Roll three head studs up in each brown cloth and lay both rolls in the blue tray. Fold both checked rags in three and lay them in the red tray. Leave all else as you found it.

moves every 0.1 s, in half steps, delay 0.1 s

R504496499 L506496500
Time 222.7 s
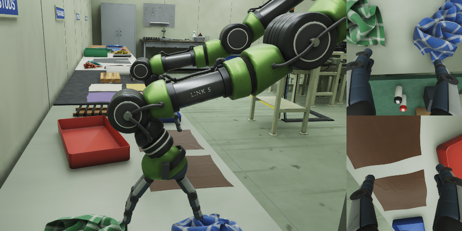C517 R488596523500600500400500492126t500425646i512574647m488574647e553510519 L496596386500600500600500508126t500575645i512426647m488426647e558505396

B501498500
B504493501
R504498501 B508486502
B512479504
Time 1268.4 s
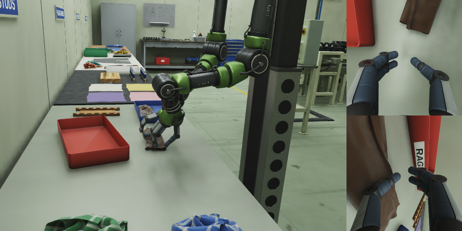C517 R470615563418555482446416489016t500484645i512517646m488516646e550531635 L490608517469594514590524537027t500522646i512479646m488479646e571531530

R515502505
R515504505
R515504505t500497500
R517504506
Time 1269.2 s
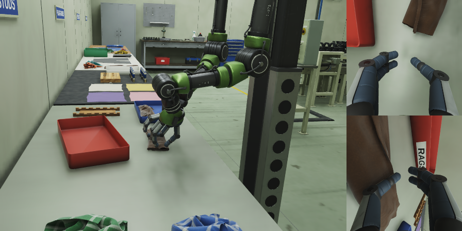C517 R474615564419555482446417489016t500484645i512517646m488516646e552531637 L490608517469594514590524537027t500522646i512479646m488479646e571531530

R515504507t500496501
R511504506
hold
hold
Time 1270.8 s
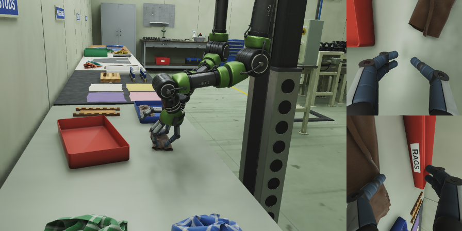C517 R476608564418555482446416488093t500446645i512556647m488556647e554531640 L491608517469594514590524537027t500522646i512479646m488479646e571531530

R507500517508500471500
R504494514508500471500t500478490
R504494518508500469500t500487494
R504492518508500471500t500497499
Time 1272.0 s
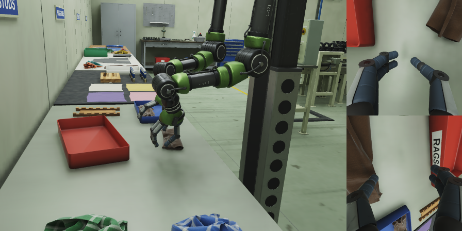C517 R478605571454589491414453480111t500435645i512563646m488562647e548531634 L490608517469594514590524537027t500522646i512479646m488479646e572531530

R510510516506500468500t500501500
R513512517506500468500
R513516517506500468500
R515520518508500469500
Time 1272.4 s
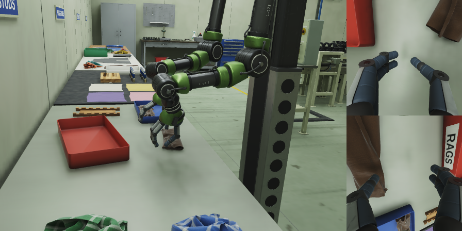C517 R480607574470595494407469479109t500436645i512563646m488562647e543530630 L490608517469594514590524537027t500522646i512479646m488479646e572531530

R516522516508502469500
R514520515507500473500
R513516513505500478500
R508510509502500486500
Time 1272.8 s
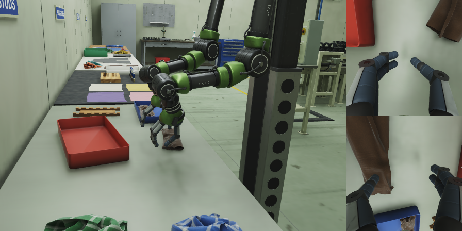C517 R482611576487599498403487478109t500436645i512563646m488562647e537529626 L490608517469594514590524537027t500522646i512479646m488479646e572531530

hold
hold
hold
R502498501
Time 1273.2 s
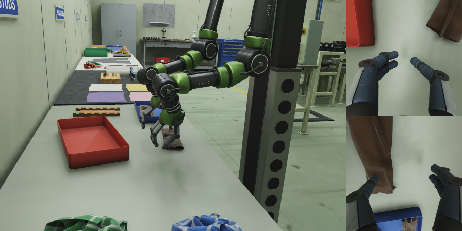C517 R483612577490600498403490478109t500436645i512563646m488562647e536528625 L490608517469594514590524537027t500522646i512479646m488479646e572531530

hold
hold
R516500503
R530500506501500498500
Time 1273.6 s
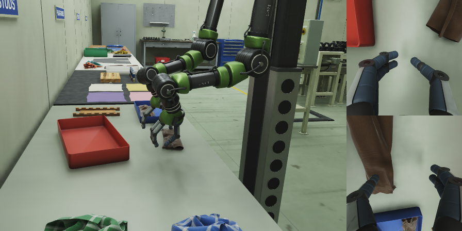C517 R483612577490600498403490478109t500436645i512563646m488562647e536529626 L490608517469594514590524537027t500522646i512479646m488479646e572531530

R549500510
R563500512
R569500514499500497500
R565502513499500496500
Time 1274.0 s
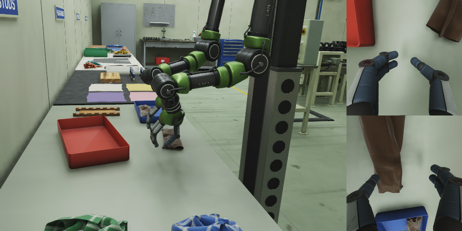C517 R491612578491600499403491478109t500436645i512563646m488562647e542530630 L490608517469594514590524537027t500522646i512479646m488479646e572531530

R553502511
R539504509499500496500
R527512507501500496500
R518518504502500494500
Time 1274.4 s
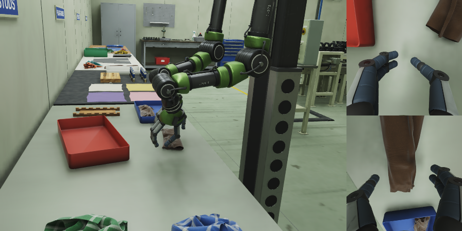C517 R498612580493600499403493478109t500436645i512563646m488562647e546531632 L490608517469594514590524537027t500522646i512479646m488479646e572531530

R514528502502500494500
R509534503500500494500
R508534503
R508532503499500496500
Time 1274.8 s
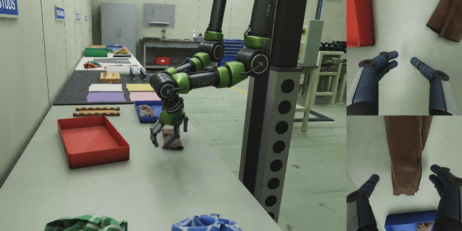C517 R500617580496600499402496478109t500436645i512563646m488562647e545531632 L490608517469594514590524537027t500522646i512479646m488479646e571531530

R509522503501500496500
R511514504
R513506504
R518502504
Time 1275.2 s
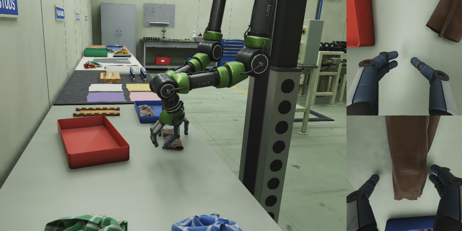C517 R501620580498600500402498478109t500436645i512563646m488562647e544530630 L490608517469594514590524537027t500522646i512479646m488479646e572531530

R518498504
R516496503
R511494504
R508490503499500502500
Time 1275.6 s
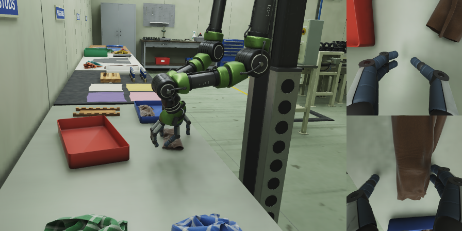C517 R504620581498600500402498478109t500436645i512563646m488562647e545531632 L490608517469594514590524537027t500522646i512479646m488479646e572531530

R506486502
R508482503
R508482503499500504500
R509484503
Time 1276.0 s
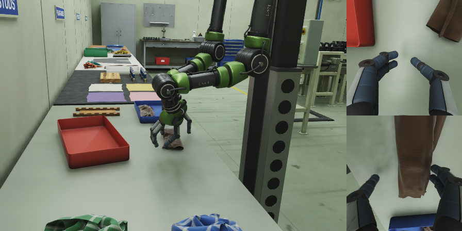C517 R504618581497600500402497478109t500436645i512563646m488562647e547531633 L490608517469594514590524537027t500522646i512479646m488479646e571531530

R511486504498500506500
R513486504498500506500
R513488504
R513490504499500504500
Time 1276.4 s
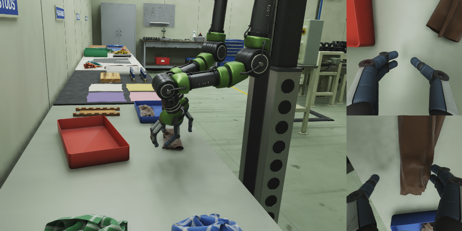C517 R506616581495600499403495478109t500436645i512563646m488562647e549531635 L490608517469594514590524537027t500522646i512479646m488479646e571531530

hold
hold
hold
hold
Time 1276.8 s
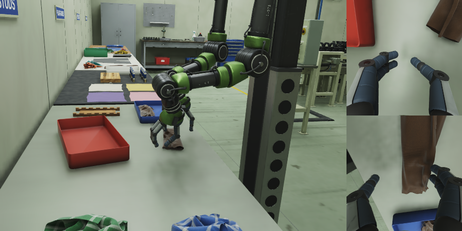C517 R507615582493600498403493478109t500436645i512563646m488562647e551531637 L490608517469594514590524537027t500522646i512479646m488479646e571531530

R502500501
Rt500505500i500495500m500497499
R507498498500502500500t500513500i500487500m500489499
R510494495499504502500t500513500i500487500m500489500
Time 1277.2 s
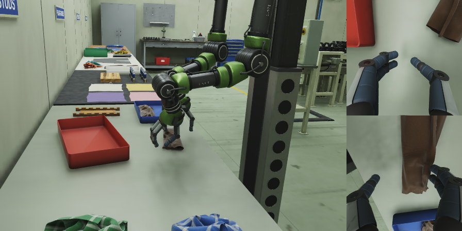C517 R507615581493600499403493479099t500441645i512557646m488558646e551531637 L490608517469594514590524537027t500522646i512479646m488479646e571531530

R518492491499508502500t500512500i500487500m500487500
R522490490499510502500t500512500i500487500m500487500
R526490492499512502500t500511500i500489500m500488500
R529490495499514504500t500504500i500497500m500498500
